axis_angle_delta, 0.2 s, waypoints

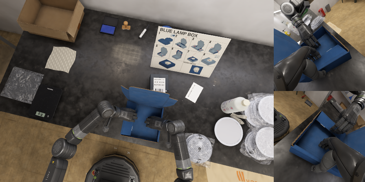R 592 -215 21, 2 -8 -100, 0 100 -8, 77, tips 15 1 124, 21 92 125, 4 93 125, -13 94 122, -27 95 107. L 599 -35 55, 1 -3 -100, -3 100 -3, 51, tips 15 -14 124, 21 -79 125, 4 -81 126, -12 -80 122, -27 -82 109. Base. Camera 543 -104 1113, 22 5 -97, 22 -98 0

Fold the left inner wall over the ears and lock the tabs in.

right position: -0.1 0.0 -1.2; rotation: -0.94 0.34 0.00 2.1; gripper: 8.2; thumb: 0.0 0.0 0.1; index: 0.0 0.0 0.0; middle: -0.3 1.4 0.1; ring: 0.0 0.0 0.0; little: -0.1 0.0 0.0
left position: 0.2 0.1 -0.3; rotation: -0.47 0.58 0.67 0.2; gripper: 4.5; thumb: 0.0 -0.5 0.0; index: 0.0 0.5 0.0; middle: 0.0 0.5 0.0; ring: 0.0 0.5 0.0; little: 0.0 0.6 0.0
base: 0.0 0.0 0.0
